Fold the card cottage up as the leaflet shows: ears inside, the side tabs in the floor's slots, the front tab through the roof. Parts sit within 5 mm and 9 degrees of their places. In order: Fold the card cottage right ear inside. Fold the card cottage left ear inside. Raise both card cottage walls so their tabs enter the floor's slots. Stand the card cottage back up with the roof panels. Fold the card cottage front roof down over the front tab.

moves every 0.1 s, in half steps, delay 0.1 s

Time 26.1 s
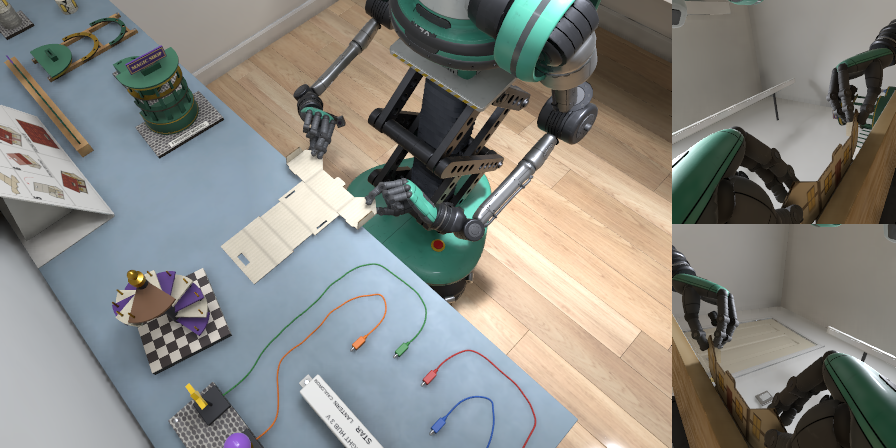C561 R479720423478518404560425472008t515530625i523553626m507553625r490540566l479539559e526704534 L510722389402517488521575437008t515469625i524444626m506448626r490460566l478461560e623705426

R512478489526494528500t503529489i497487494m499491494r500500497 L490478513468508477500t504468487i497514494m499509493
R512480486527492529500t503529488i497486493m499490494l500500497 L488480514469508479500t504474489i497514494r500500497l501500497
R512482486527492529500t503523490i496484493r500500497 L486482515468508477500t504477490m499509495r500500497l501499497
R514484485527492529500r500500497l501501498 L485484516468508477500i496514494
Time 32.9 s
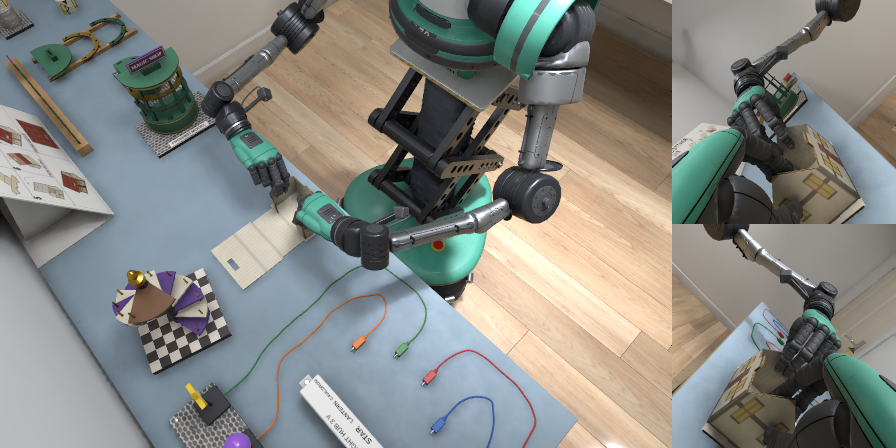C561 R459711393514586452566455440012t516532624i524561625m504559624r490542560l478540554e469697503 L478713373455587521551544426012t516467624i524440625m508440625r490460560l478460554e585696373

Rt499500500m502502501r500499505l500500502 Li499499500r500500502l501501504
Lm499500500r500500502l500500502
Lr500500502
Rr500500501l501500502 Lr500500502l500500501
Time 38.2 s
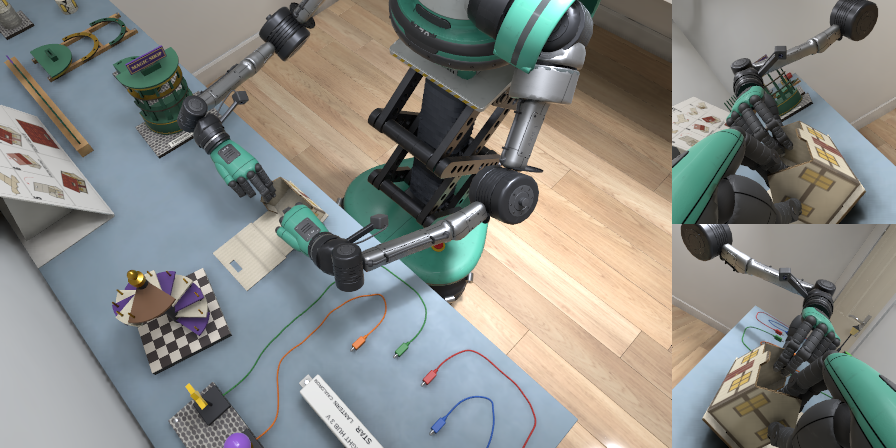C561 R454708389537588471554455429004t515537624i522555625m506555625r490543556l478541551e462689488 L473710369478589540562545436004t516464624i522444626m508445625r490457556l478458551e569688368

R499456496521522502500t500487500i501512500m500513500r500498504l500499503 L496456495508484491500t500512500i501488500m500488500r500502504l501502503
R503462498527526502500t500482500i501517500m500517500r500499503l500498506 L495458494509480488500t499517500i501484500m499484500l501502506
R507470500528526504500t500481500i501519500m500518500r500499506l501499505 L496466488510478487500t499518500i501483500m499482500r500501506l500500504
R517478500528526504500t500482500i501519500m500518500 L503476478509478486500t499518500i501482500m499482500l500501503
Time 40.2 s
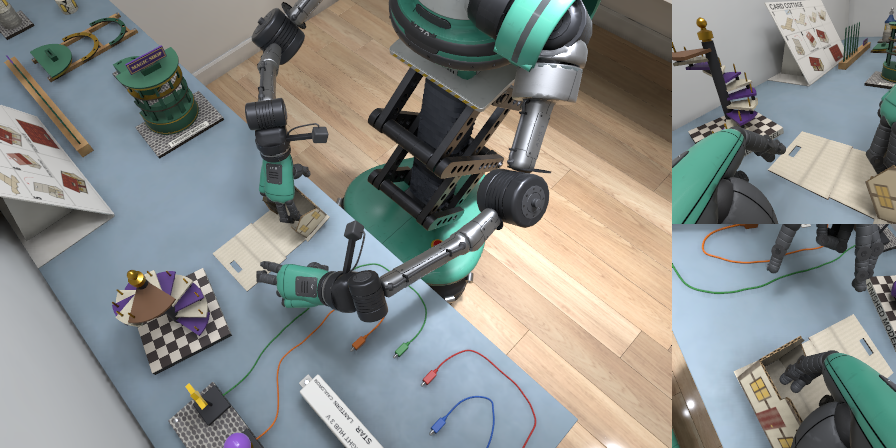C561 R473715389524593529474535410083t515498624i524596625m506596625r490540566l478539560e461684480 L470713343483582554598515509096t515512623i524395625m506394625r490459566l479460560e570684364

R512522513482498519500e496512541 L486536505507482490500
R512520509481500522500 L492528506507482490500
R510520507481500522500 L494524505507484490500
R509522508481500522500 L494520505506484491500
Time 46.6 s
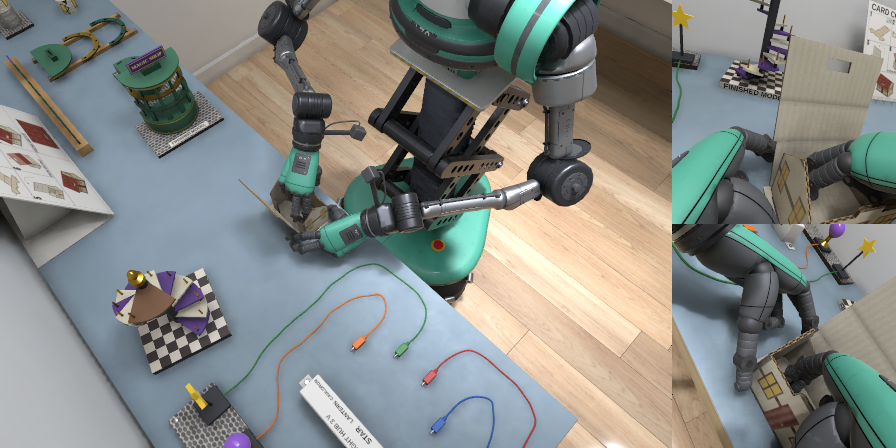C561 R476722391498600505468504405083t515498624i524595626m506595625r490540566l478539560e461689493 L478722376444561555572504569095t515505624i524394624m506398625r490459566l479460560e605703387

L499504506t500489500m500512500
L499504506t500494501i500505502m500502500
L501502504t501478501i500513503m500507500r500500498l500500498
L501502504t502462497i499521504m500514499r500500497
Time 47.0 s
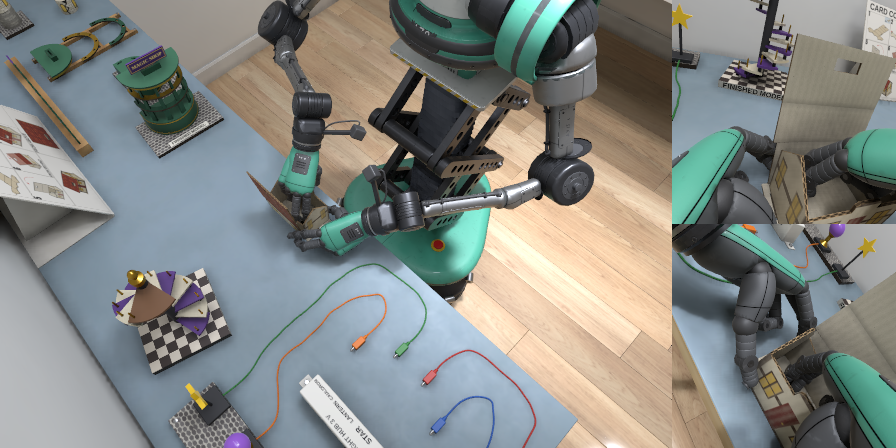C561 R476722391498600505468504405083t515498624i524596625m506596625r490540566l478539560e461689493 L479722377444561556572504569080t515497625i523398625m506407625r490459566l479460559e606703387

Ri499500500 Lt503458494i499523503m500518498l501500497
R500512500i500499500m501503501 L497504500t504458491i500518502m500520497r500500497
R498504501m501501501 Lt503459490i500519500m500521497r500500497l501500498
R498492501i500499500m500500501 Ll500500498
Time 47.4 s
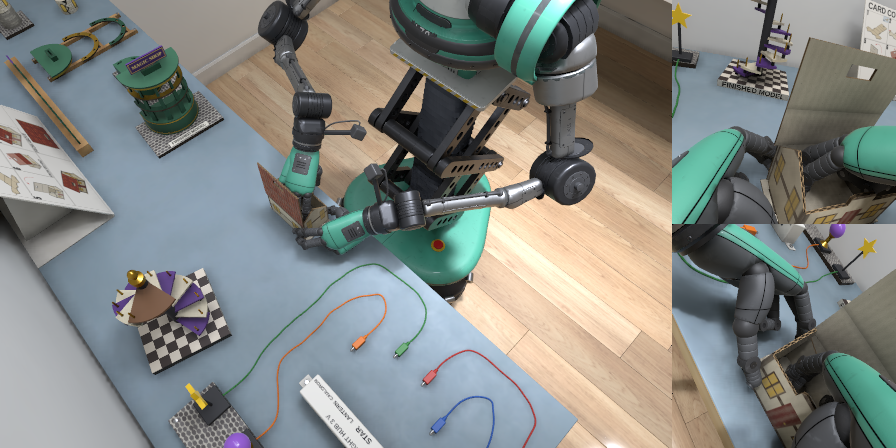C561 R476722391498600505469504405085t515498624i524596625m507600625r490540566l478539560e461689493 L479722377444561556573504568068t515491625i523407627m506410625r490459562l479460556e606703387

R498470504506496498500m500499501 Lt503459490r500500497l500500498
R500446507m499497500 L497502500t502463492i499512500m499519497l500500498
R499420516502496499500m499497500 Lt501471495i500507500m499513498r500500497l500500498
R497404522m499497499 Lt500480498i500503500m499509499l500499498
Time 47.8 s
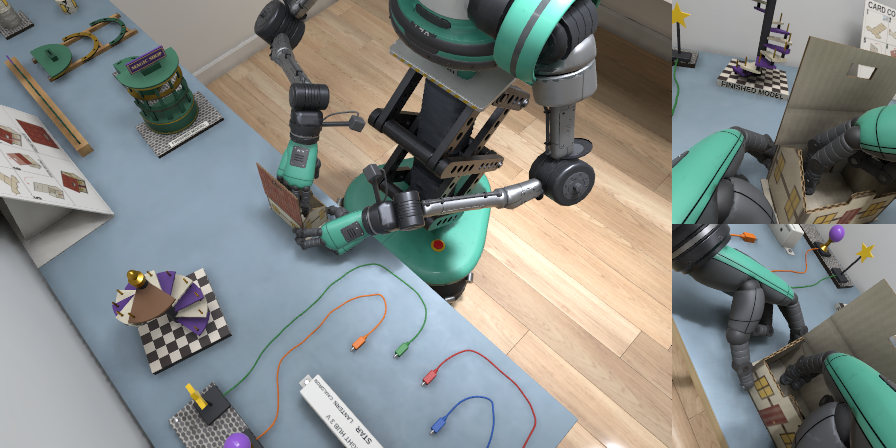C561 R476712393499600507471506405084t515498624i524595625m507598626r490540566l478539560e459686492 L479722377444561556573504568067t516491625i523408626m506410625r491460559l479460554e606703387

R492394526 Lt500488499i500499500m500506500r499499497l500499498
R487390530m500499500 Lt499493500i500498500m500504501l500499498
R483388528 Lt499496500i500498500m500503501
R476392521e474452485 Lm500506500r500498499l500499499
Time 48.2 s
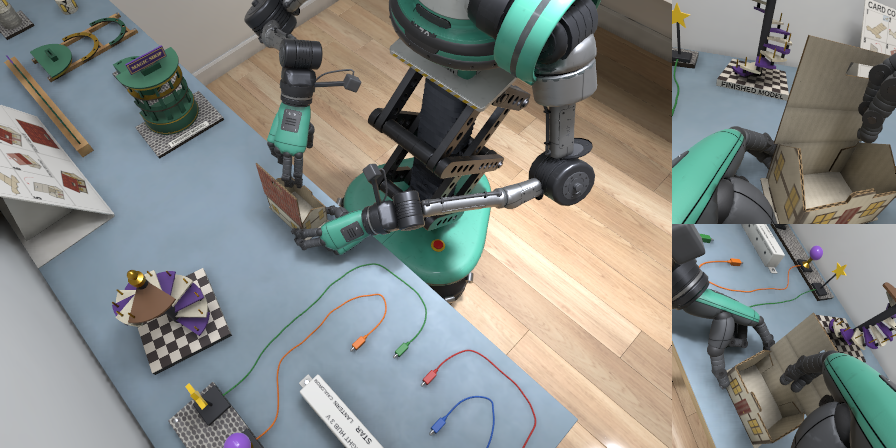C561 R474690399499600507471506404083t515498624i524595625m506596625r490540566l478539560e454679490 L479722377444561556573504568071t515492625i524405626m506408625r490459556l478459551e606703387

R463406501 Lt499488499i500504500m499510499r500498500l500499500
R448426481 Lt500476497i500510501m499515498r500499501l500500501
R441458465 Lt501466494i499515501m499519497
R440488457 Lt501469495i500511501m500518498
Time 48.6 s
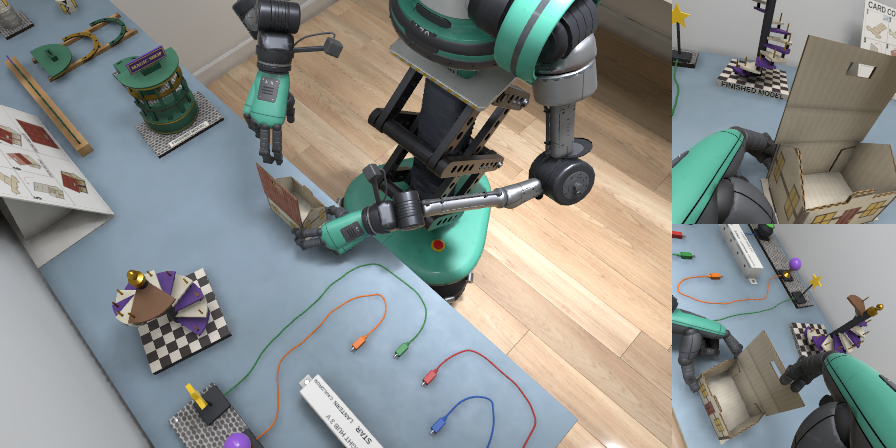C561 R465675397499600507472507404083t515498624i524595625m506596625r490540566l478539560e451671485 L479722377444561556573504568068t516491625i524408626m506409625r490458557l478459552e606703387

R449518459 Lt501471495i500511500m500519498r500499499l500500499
R462538466 Lt500475496i500509500m500515499
R480554483 Lt499480497i500506500m499512499
R496558498 Lt499485499i500503500m499510500
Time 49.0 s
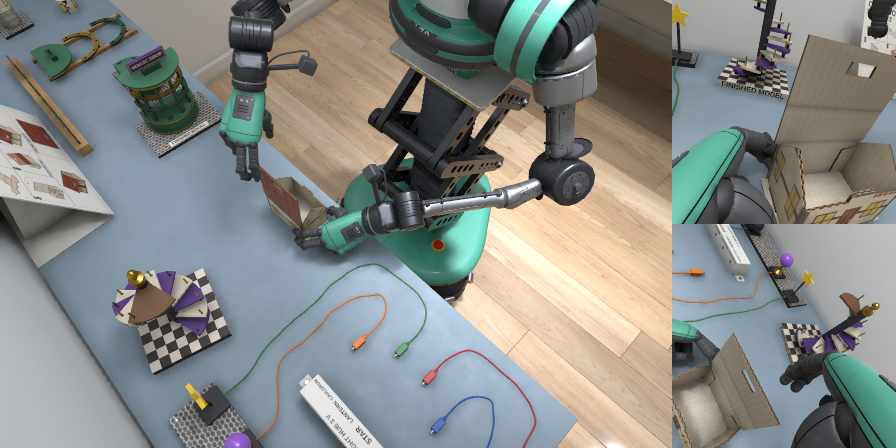C561 R457681390499600508472507404083t515498624i523595625m506596625r490540566l478539560e452671483 L479722377444562556573504568068t516491625i524408626m507409625r490457556l478459551e606703387

R514544515 Lt499489499i500501500m499507500
R528524524 Lt499493500i500499500m500506500
R538510534 Lt498495500m500505500
R544504542 Lt499496500r500501501l501500501
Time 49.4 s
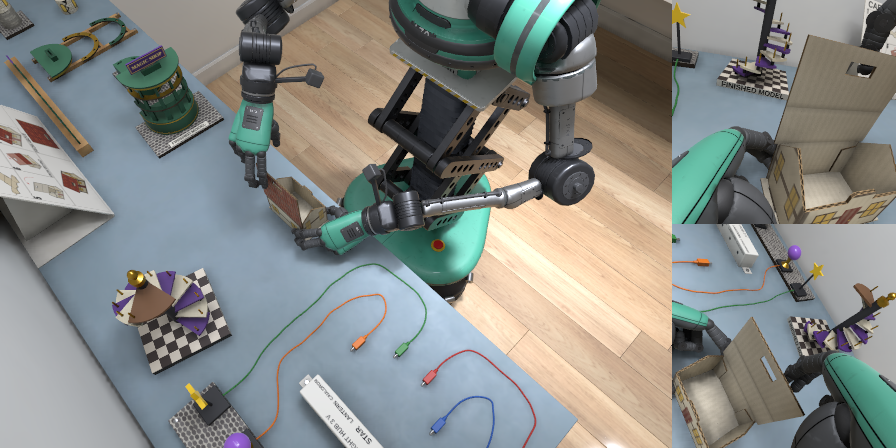C561 R461688394499600507471506404083t515498624i523596625m506596625r490540566l478539560e453676488 L479722377444562556573504568070t515492624i524406625m506408625r490457556l478459551e606703387

R549504545 Lt499491500i500502500m500509500
R551512547 Lt500485499i499507500m499510499
R549522545 Lt500480498i499509501m499512499
R546530541i501498501 Lt501480498r500499499
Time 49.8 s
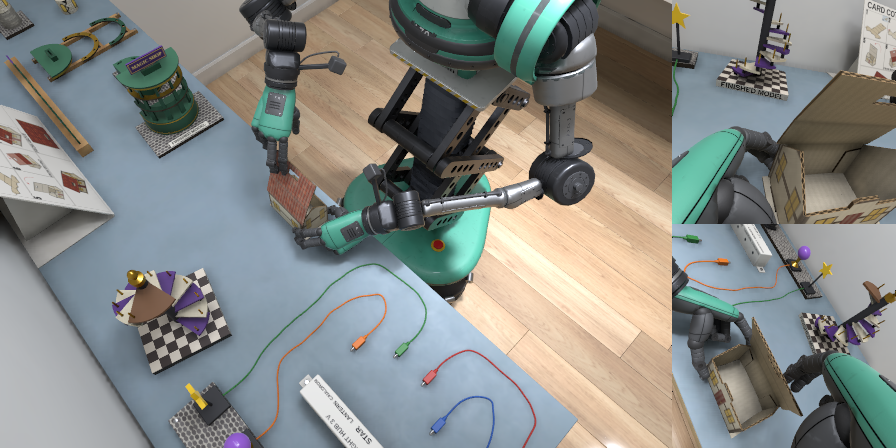C561 R471690404499600507471506404084t515498624i523598625m506596625r490540566l478539560e453679495 L479722378444561556573504568068t514493624i524410626m507409625r490458557l478459552e606703387

R538538534 Lt502482499i500505501l500500499
R531544527i501496501 Lt502484499i500504500m498510499
R519548518 Lt501485499
R511550512i501495501 Li500503500l500499500
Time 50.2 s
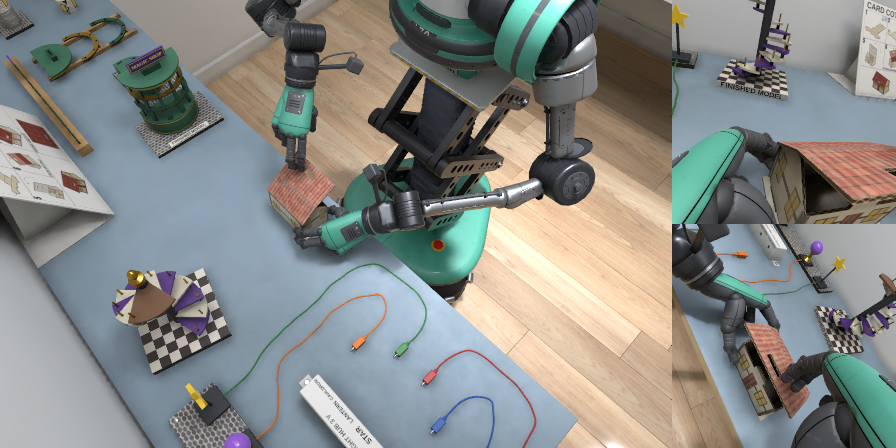C561 R477698409499600506471506404085t515498624i524598625m506597625r490540566l478539560e456682502 L479722378444561556573504568068t514493624i524409626m507409625r490457556l478459551e606703387

R505548504502500499500i501495501 Lt502486499m499508499
R500540500i500499500 Lt502487500i500502501m499508500
R495534496i500501499m501498500 Lt501488500i500502500m499507500
R494528495 Lt500489500m499508500
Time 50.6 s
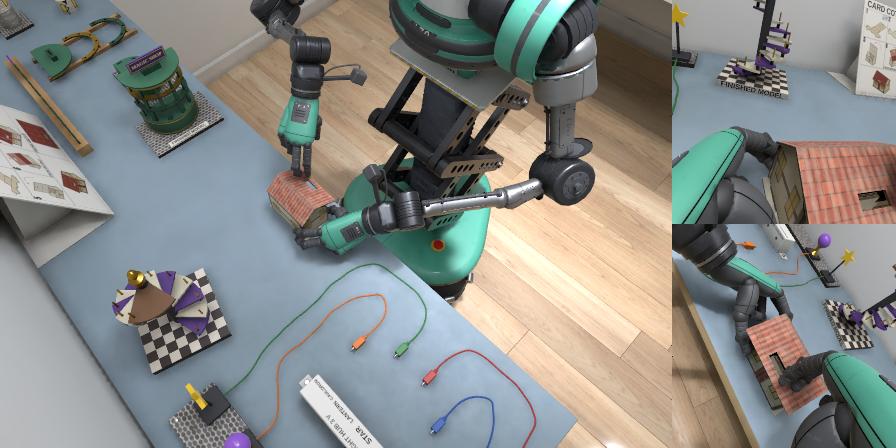C561 R478705410499600506471506404082t515498624i524594626m506595625r490540566l478539560e457684505 L479722377445562556573504568069t516492625i524408626m506409626r490457556l478458551e606703387

R492520496i500502500 Lt499486499i500505500m499510499
R494514495 Lt499483499i500506501m499511499
R495508496m499501501 Lt499484499
Rm499503502 Lt499485499
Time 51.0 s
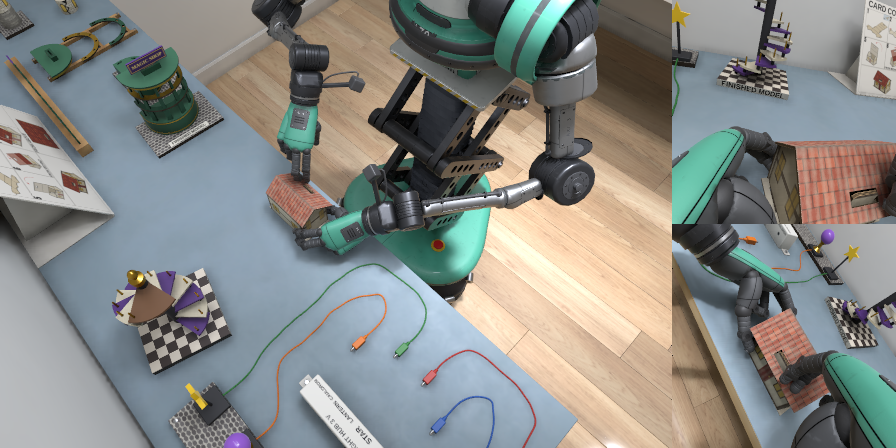C561 R477708409499600506471506404082t515498624i524596626m507593624r490540566l478539560e458685506 L479722377444562556573504568068t516492625i523408626m505409626r490457556l478458551e606703387

hold
Rm499504501 Lt499483499m500511499
R497504500t500499501i499501500m499506501 Lt499487499i501505500m500509499
R500496503502496499500t500493500i499506500m499513500 Lt500496500i500502500m500503500
R502486506502490499500t500491499m499519499 Lt500501500i500499500m500499500
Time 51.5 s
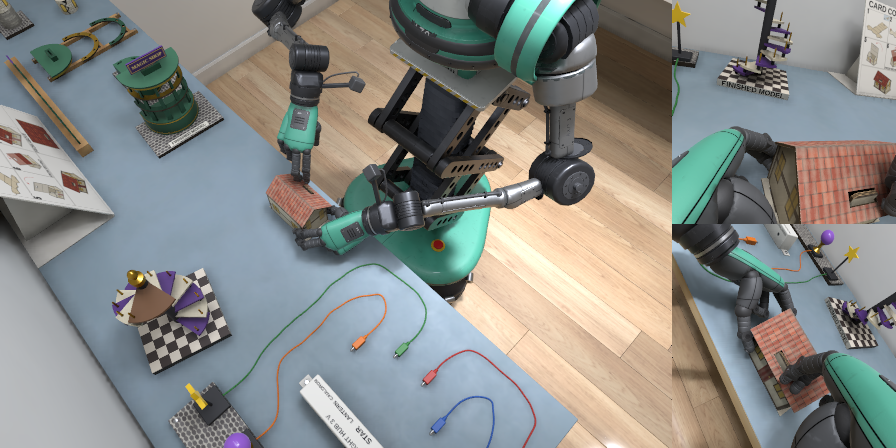C561 R477708409499600506471505404084t515497624i524597626m506594626r490540566l478539560e458685506 L479722377444561556573504568068t516492625i523408626m505409626r490457556l478458551e606703387

R496468508502486499500i500507498m499519498e484480502 Lt500501500i500498500m500499500
R491452512502486499500m499514498e480472503 L502498499t500502500i500498500m500498500
R485444516502486499500m500502499 L508494494t500502500i500498500m500498500
R480442520500486500500m501494501 L515486486t500508500i500494500m500494500r500501501l500501501
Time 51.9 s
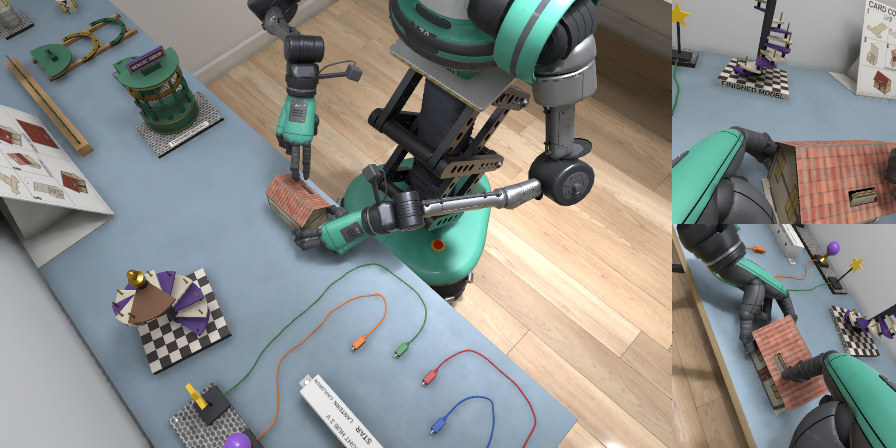C561 R477701411499600507481506402096t515489623i523602626m505614624r490540566l478539560e454680507 L479722377444561556573504568073t516494625i523406626m505407626r490457556l478458551e606703387

R477444522500486500500m501492501 L521474482t499514500i500490499m500489500r500500503l500500503
R474450525500486500500 L528462477t499515499i500491499m501488500r500502506l500501504
R467454523500486500500 L532448473m501493500r500501503l501502506
R460456523500486500500 L535438473t500504499r500503504l501502503
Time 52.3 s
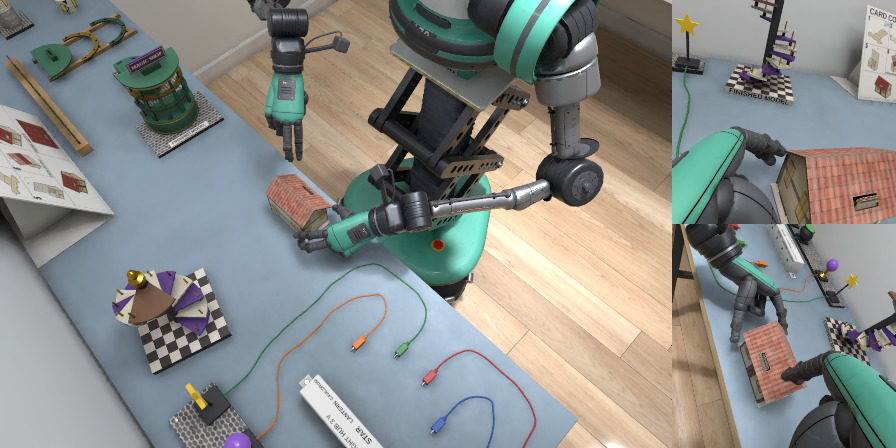C561 R471690416498600506491506401096t515488623i523601626m506607625r490540566l478539560e451674512 L484716373444562556573504569096t515509624i523395625m506395626r490458560l478459554e611700383

R455458524502486499500 L535430473i501499500r500501505
R452462526502486499500 L535426473l500500502
R445464527500486500500 L535418473r500500502
R447470525500488500500 L532416476r500500501
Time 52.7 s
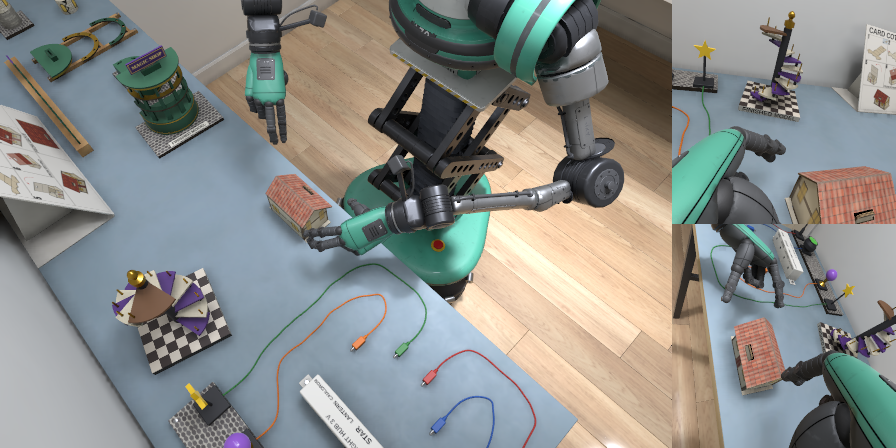C561 R462682421497600506501506400096t515488623i523601626m506606625r490540566l478539560e450669517 L491702367444562556573504569096t515511623i524395624m506395626r490460565l478460558e616694378

R465480517500492500500 L519442486
hold
Ll501501501
hold
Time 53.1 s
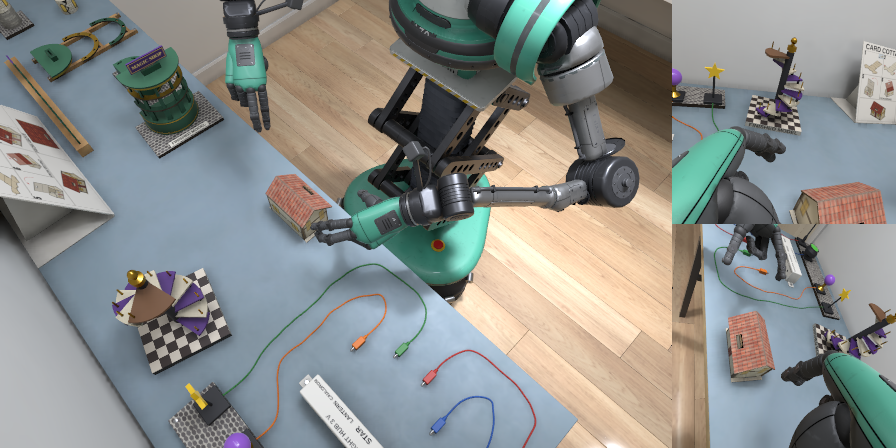C561 R456679424497600506506506400096t515488623i523601626m506606625r490540566l478539560e450667519 L494692365444562556573504568096t515511623i524394624m506395626r490460566l478460559e617691375

R500500500
hold
hold
hold
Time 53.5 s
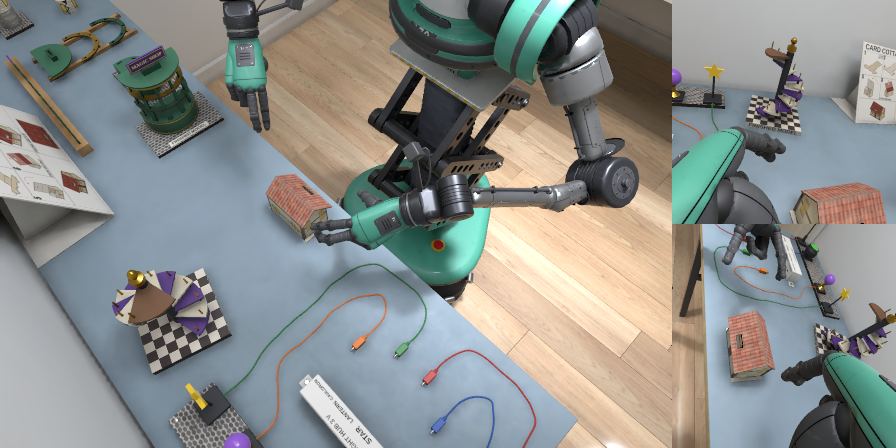C561 R456679424497600506506506400096t515488623i523601626m506606625r490540566l478539560e450667519 L494692365444562556573504568096t515511623i524394624m506395626r490460566l479461560e617691375

hold
hold
hold
hold
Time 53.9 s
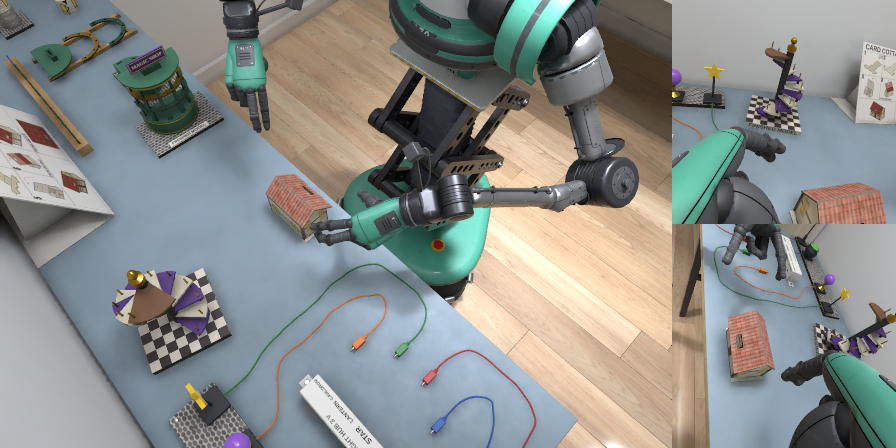C561 R456679423497600506506506400096t515488623i523601626m506606625r490540566l478539560e450667519 L494692365444561556573504568096t515511623i524394624m506395626r490460566l479461560e617691375

done
